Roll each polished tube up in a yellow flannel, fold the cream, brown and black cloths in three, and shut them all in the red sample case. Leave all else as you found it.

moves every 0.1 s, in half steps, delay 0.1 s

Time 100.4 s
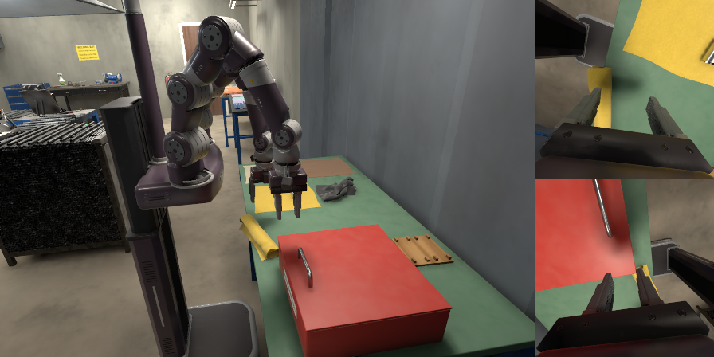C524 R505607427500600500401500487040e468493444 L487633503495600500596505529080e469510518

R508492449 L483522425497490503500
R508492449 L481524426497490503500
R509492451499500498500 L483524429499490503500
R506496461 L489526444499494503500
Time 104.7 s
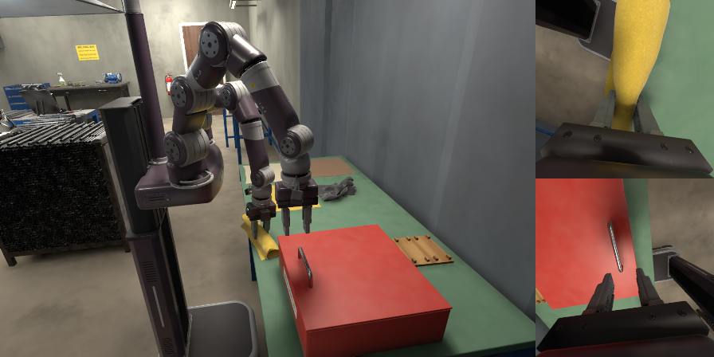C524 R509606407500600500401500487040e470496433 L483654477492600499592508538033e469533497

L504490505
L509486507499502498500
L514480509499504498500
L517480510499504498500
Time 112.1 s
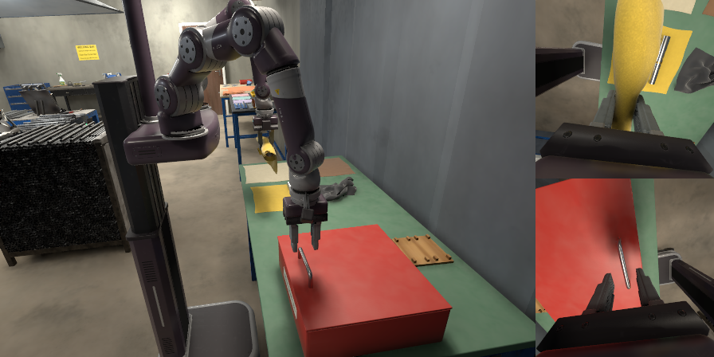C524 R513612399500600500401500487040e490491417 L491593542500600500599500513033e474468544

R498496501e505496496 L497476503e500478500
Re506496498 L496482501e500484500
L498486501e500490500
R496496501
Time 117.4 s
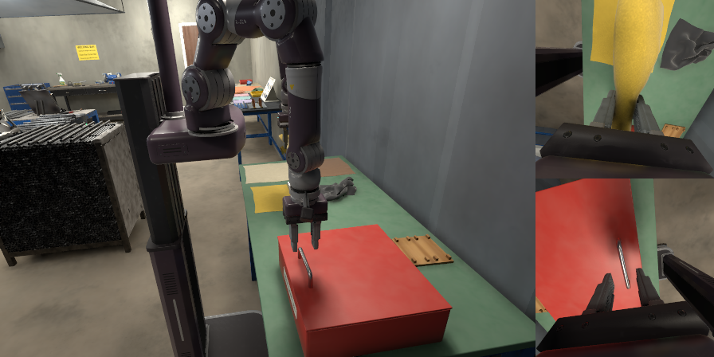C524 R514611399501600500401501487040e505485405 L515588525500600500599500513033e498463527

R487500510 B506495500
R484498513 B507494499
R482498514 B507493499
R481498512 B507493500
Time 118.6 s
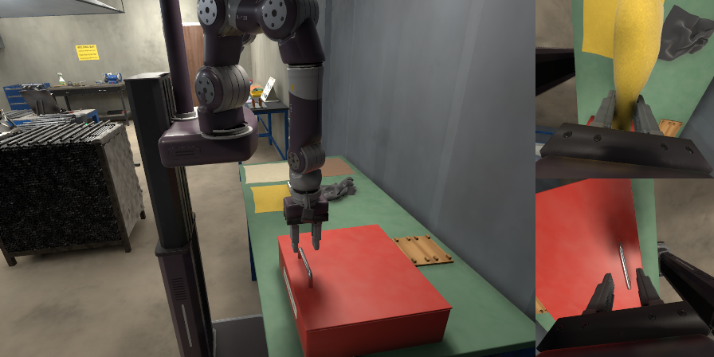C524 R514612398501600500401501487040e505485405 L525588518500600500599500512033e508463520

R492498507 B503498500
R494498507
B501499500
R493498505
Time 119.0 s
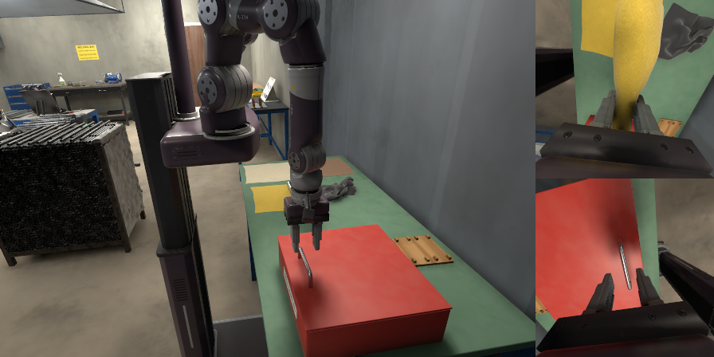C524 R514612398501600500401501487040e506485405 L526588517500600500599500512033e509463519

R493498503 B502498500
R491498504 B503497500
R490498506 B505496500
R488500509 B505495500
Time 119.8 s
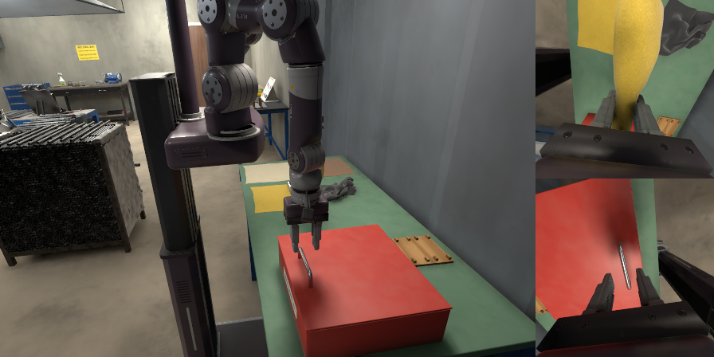C524 R514612398501600500401501487040e505485405 L530588514500600500599500512033e513463516

R482498514 B508493500
R481500512 B507493500
R481498512 B507493500
R481498512 B507493499
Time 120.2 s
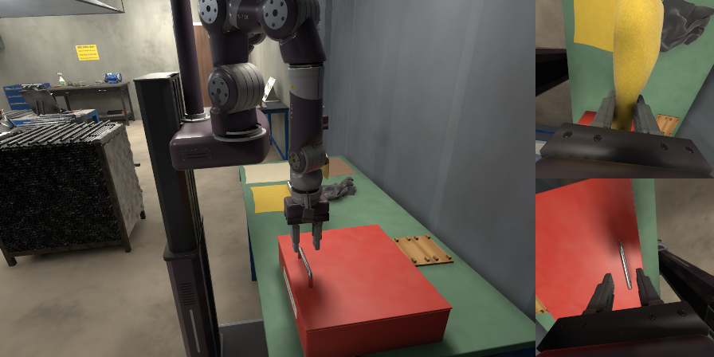C524 R514612398501600500401501487040e506485405 L534588511500600500599500512033e517463514

R483498511 B506494499
R487500510 B505495500
R488498509 B505496500
R491498506 B504497500
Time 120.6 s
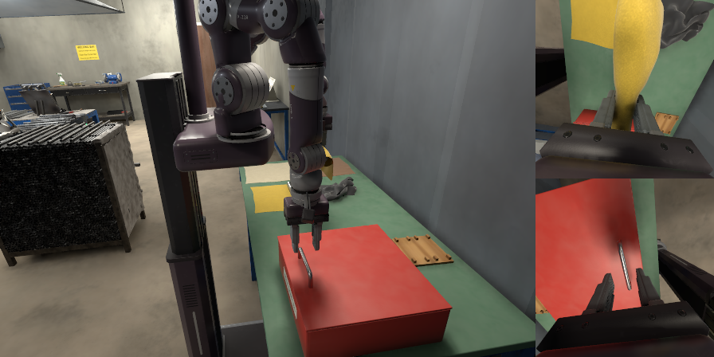C524 R514612398501600500401501487040e506485405 L537588509500600500599500512033e519463511

R493498505 B502498500
hold
R493498503 B501499500
R491498506 B502498500
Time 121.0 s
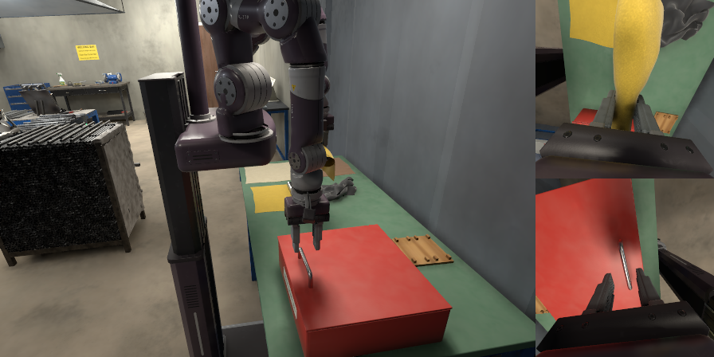C524 R514612398501600500401501487040e506485404 L538588509500600500599500512033e521463511

R491498506 B503497500
R490500508 B505495500
R487500510499498503500 B506494500
R485500510500498500500 B507494499
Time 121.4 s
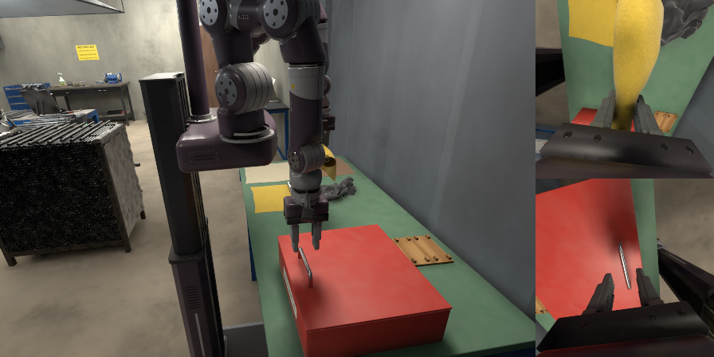C524 R514611398500600500401500487040e507485404 L539588508500600500599500512033e522463510

R483500511 B507494499
R481498512 B508493500
R482498514 B507493500
R485498510 B506494500
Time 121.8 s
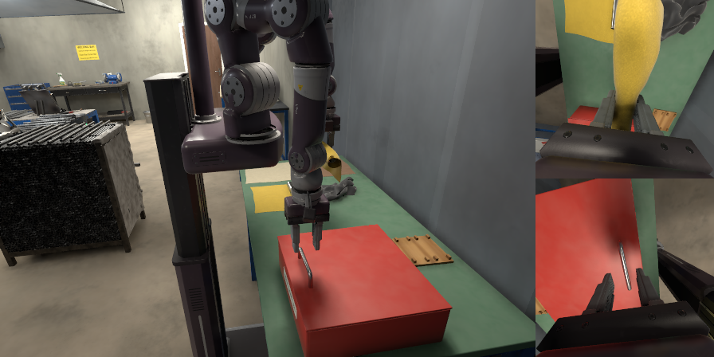C524 R514611398500600500401500486040e509485402 L543588505500600500599500512033e526463507

R488498507 B505495500
R490498506 B504496500
R491500506
hold
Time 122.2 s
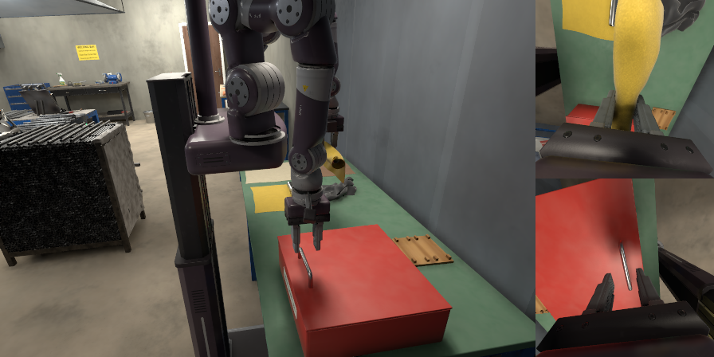C524 R515612398500600500401500486040e512485400 L545588503500600500599500512033e528463505

hold
hold
hold
hold
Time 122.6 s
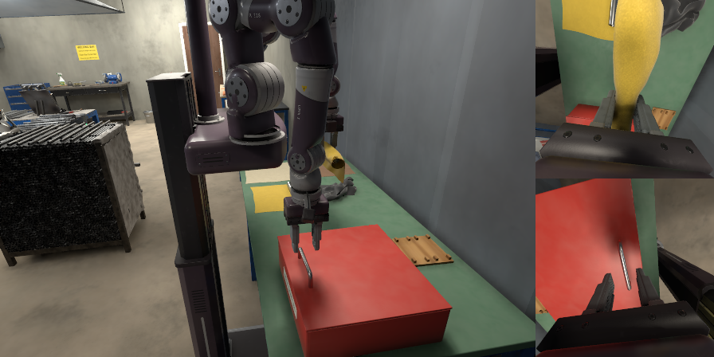C524 R514612398500600500401500487040e512485400 L545588503500600500599500512033e528463505

R500512500
R500526500e530528477
R497534499e536536473
R499532498e531536475 Le497500499
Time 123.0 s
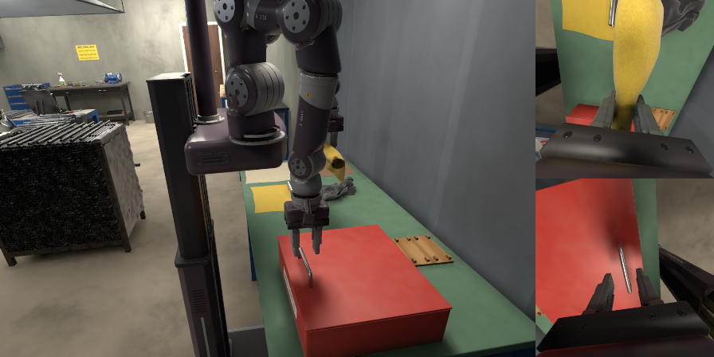C524 R514615398500600500401500487040e515488398 L545588503500600500599500512033e528463505

R497532499e528536478
R498532501500498500500e527536481 Le500500500
R498532501e527538483 Le502500499
R500528500e524534484 Le504498499
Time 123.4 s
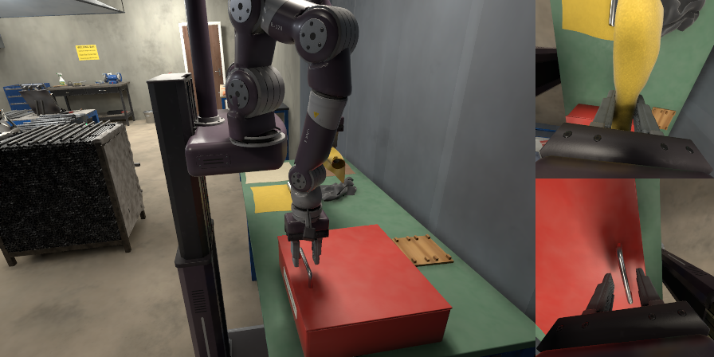C524 R514623397500600501401500486040e521495392 L545588503500600500599500512033e528463505

R498518501e517522489
Re507508495
hold
hold
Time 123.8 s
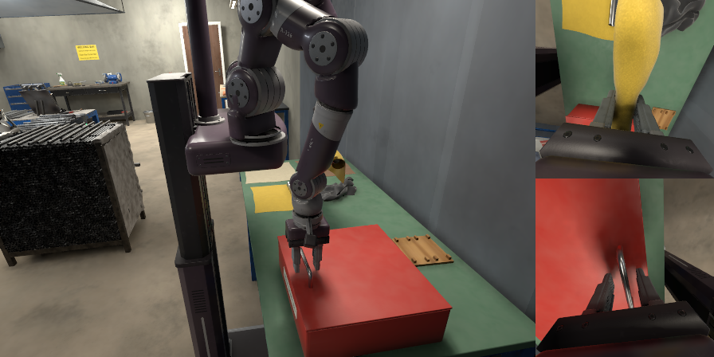C524 R515626397500600501401500486040e524500390 L545588503500600500599500512033e528463505

R496498501498500501460
hold
hold
hold
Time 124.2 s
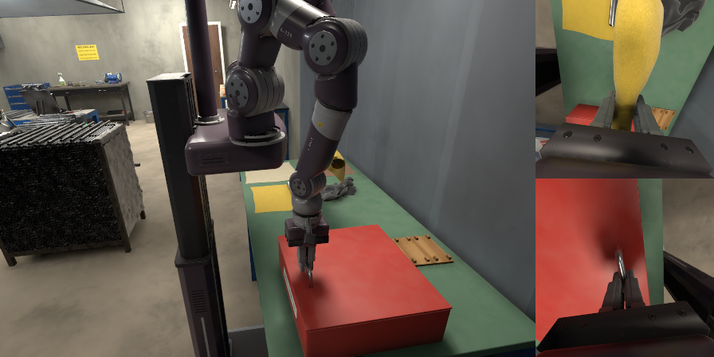C524 R514626397499600500401499485010e524500390 L545588503500600500599500512033e528463505

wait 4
R500494500
R503488501
R503482501e505484496
R504476500e507478495 Le504498500
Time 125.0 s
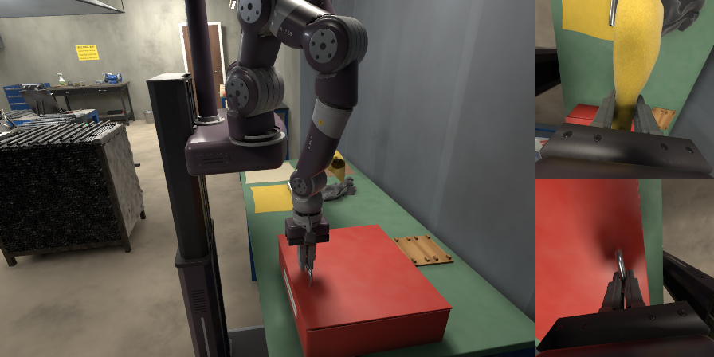C524 R514625397499600500401499485010e524499390 L545588503500600500599500512033e528463505

R507470501e504472499 Le500498500
R509464501
R512458502
R514454503
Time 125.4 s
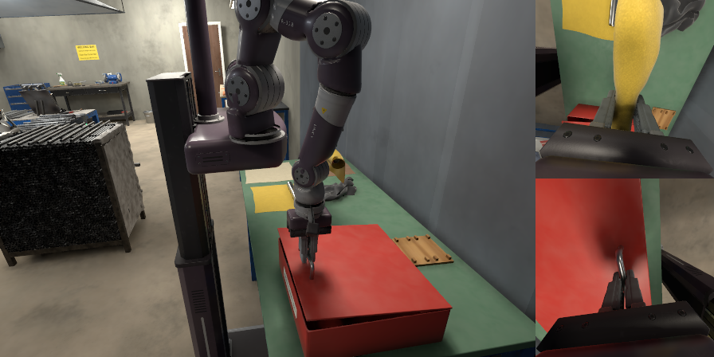C524 R516619398499600500401499485010e526494391 L545588503500600500599500512033e529463505

R518450501
R522446502
R525444503
R527446504
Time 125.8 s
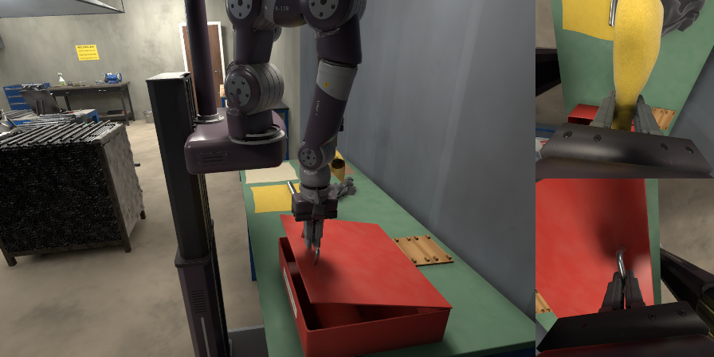C524 R519608398498600500401498485010e524483395 L545588503500600500599500512033e529463505

R532448504
R532452504e493454520 Le496498501
R523470504e496472510
Re494490502
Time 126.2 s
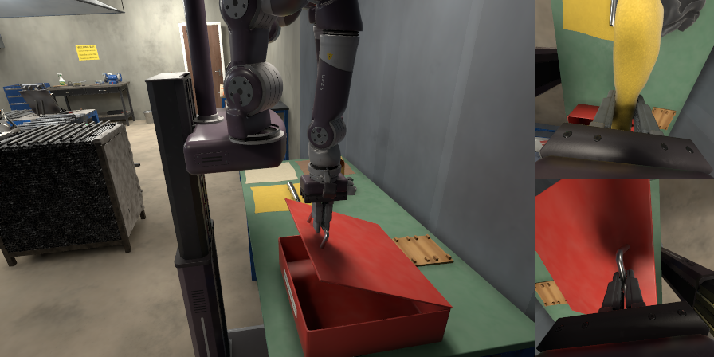C524 R524598399499600500401499486010e523472400 L545588503500600500599500512033e528463505

R507498501
hold
hold
hold
hold
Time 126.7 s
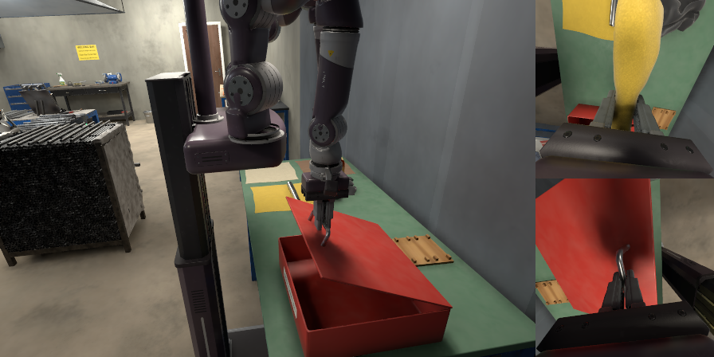C524 R524597399499600500401499486010e523471401 L545588503500600500599500512033e529463505

hold
hold
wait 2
R519480503e497482508 Le498498501
R532460504e495464515 Le496500501
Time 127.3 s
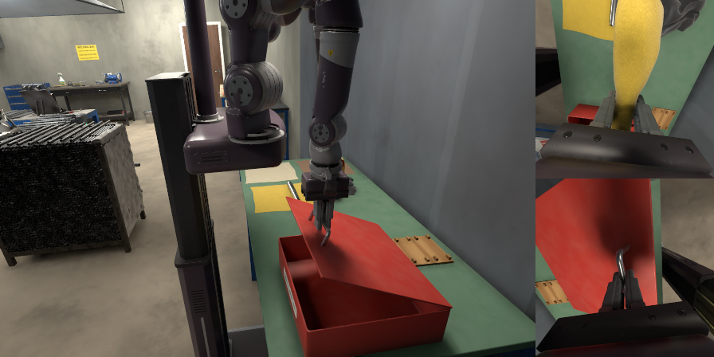C524 R524597399499600500401499486010e523471401 L545588503500600500599500512033e529463505

R541452505e491458521 Le494500502
R543454506501500497500e476462527 Le494500502
R546454507
R551456508
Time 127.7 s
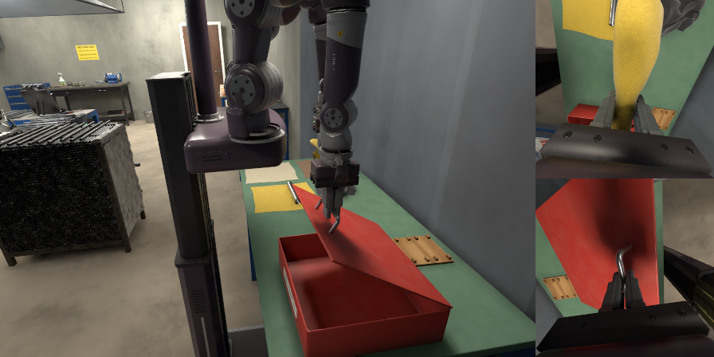C524 R530589400498600501401498486010e523463404 L545588503500600500599500512033e528463505

R551462508
R551464508
R553466509
R555470508500500496500
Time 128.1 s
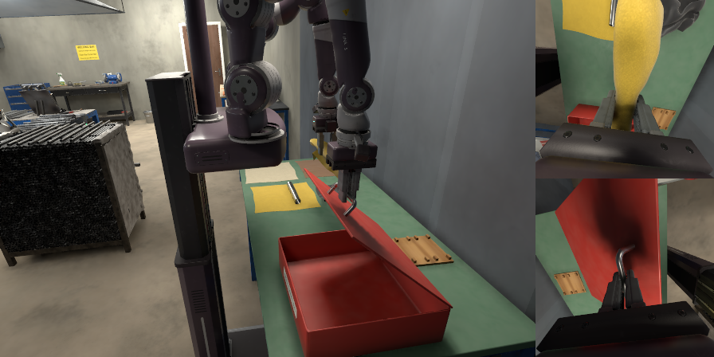C524 R539580401498600500401498486010e519457409 L545588503500600500599500512033e528463505

R558472509501500493500
R559474509500500489500
R559478509500500489500
R559480509500500489500
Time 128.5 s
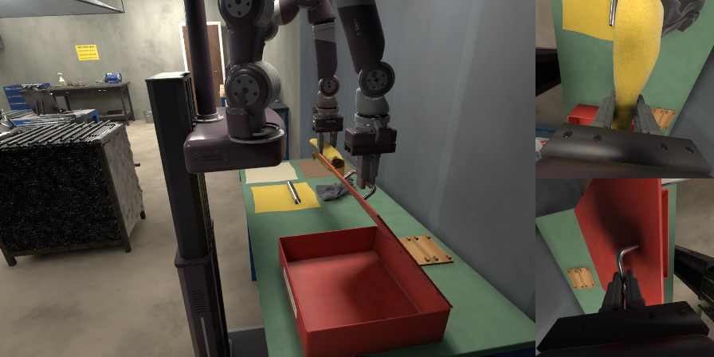C524 R549573402501600500401501486010e518454411 L545588503500600500599500512033e528463505

R562482510501498491500
R558486509501498491500
R539494506
hold
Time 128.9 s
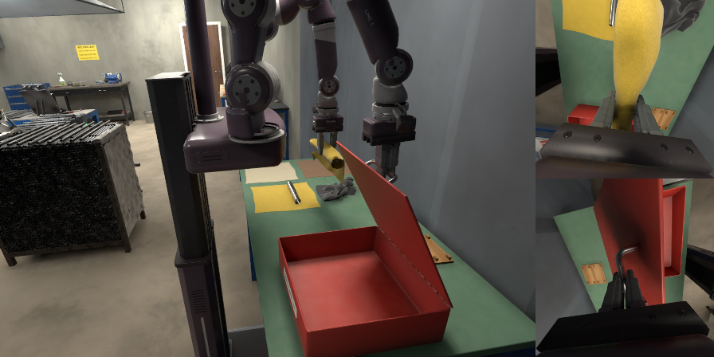C524 R561568404507600501401507486010e519454412 L545588503500600500599500512033e528463505

hold
R501506502
R505504502
R524500506501500497500
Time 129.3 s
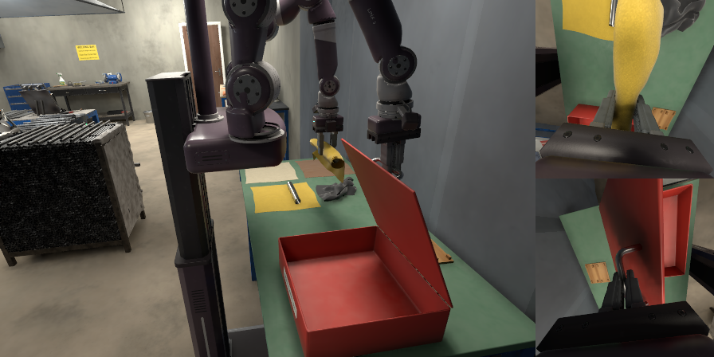C524 R563567404508600501401508486010e519454413 L545588503500600500599500512033e528463505

R546494507501500493500
R558494509503498490500
R562494510
R560498510500498496500
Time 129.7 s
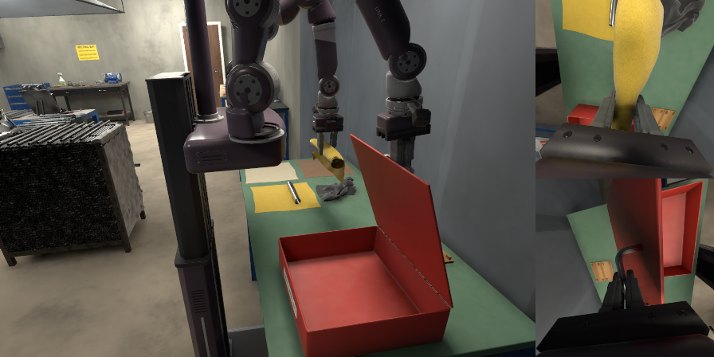C524 R570566405512599501402512486010e522454413 L545588503500600500599500512033e528463505

R560500510
R558502511501498497500
R556504510
R551506510
